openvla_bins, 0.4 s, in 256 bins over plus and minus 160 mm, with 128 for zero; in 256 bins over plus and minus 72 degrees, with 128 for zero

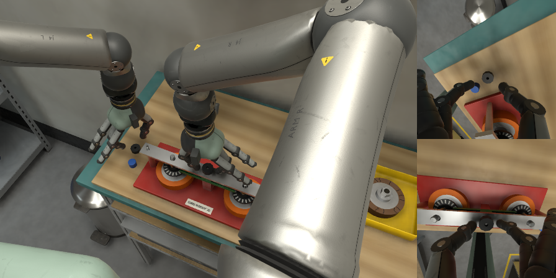R -3 66 828, 10 59 80, 96 15 -22, 35, tips 0 -27 145, 23 102 129, 0 26 147, -23 100 131. L -205 1 954, -3 62 78, 82 -44 38, 44, tips 0 32 145, 23 -103 129, 0 -30 146, -23 -101 131. Base. Camera 838, -4 -58 -82

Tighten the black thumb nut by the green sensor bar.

129 128 128 125 77 55 71 128 128 128 128 128 128 128 128 128 128 128 128 128 128 128 128 128 128 88 128 128 128 128 128 128 128 128 128 128 128 128 128 128 128
